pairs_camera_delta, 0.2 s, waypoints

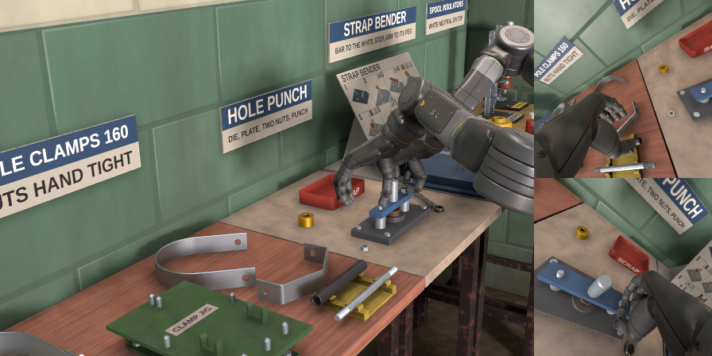R 321 36 1535, 5 94 33, -72 -19 66, 3, tips 18 33 105, 19 59 107, 6 43 70, -10 40 62, -21 39 56. L 189 38 1250, 4 94 33, 92 9 -37, 46, tips 15 -16 125, 21 -77 126, 4 -78 125, -13 -78 122, -27 -80 109. Base. Camera 606, -4 -94 -33

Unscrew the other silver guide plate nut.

R: position x=-1 y=-1 z=+0 rotation rx=-1.2 ry=-27.8 rz=-9.7 grip=-3 thumb thumb_x=+1 thumb_y=+10 thumb_z=-4 index index_x=+2 index_y=-9 index_z=-4 middle middle_x=+0 middle_y=+0 middle_z=-3 ring ring_x=+0 ring_y=+0 ring_z=-3 little little_x=+0 little_y=+0 little_z=-2 | L: position x=+0 y=+0 z=+0 rotation rx=-0.1 ry=+0.0 rz=+0.0 grip=-1 thumb thumb_x=+0 thumb_y=+1 thumb_z=+0 index index_x=+0 index_y=+0 index_z=+0 middle middle_x=+0 middle_y=+0 middle_z=+0 ring ring_x=+0 ring_y=+0 ring_z=+0 little little_x=+0 little_y=-1 little_z=+0 | base forward=+0 left=+0 turn_left=+0.0
